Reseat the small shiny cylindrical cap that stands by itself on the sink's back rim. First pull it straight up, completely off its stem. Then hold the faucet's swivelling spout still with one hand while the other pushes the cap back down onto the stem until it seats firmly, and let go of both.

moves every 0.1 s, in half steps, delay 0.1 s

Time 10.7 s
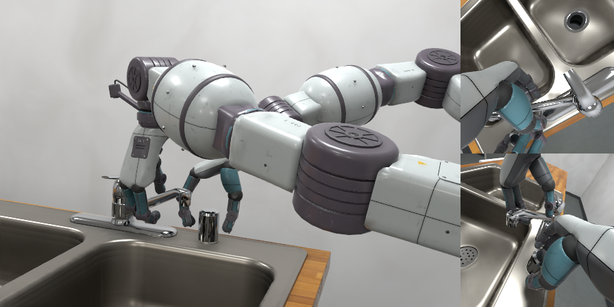C509 R497579505494598480404500529063t521516653i530600654m505600654e627499559 L468569502521577561525436572042t521473653i530411654m506411654e542531408

R507416507e511484498 L461444466e528450542
R517416518e532480508 L465440461e530448542
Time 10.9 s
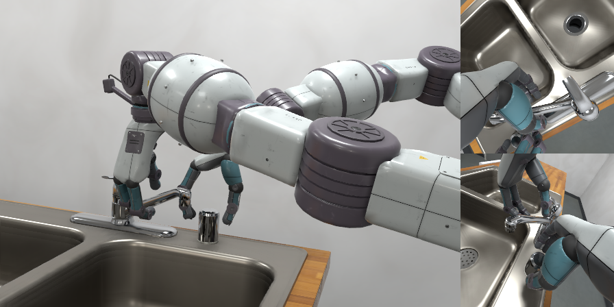C509 R498572505494598480404500529063t521516653i530600654m505600654e629497559 L464565499521576561525435572042t521473653i530411654m506411654e545527412

R524432529 L473442463
R529444536 L479450461498500501500
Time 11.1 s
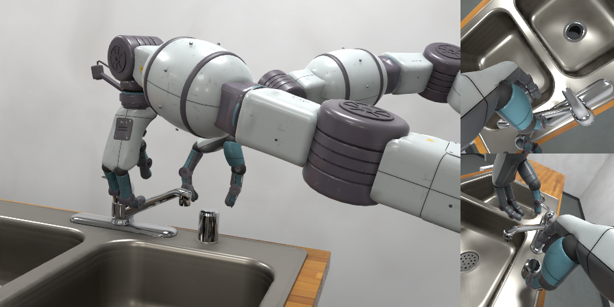C509 R500563507494598480404500529063t521516653i530600654m505600654e634495561 L461558495521576561525435572042t521473653i530411654m506411654e547522415

R538458542 L484452455
R549470549 L493454450
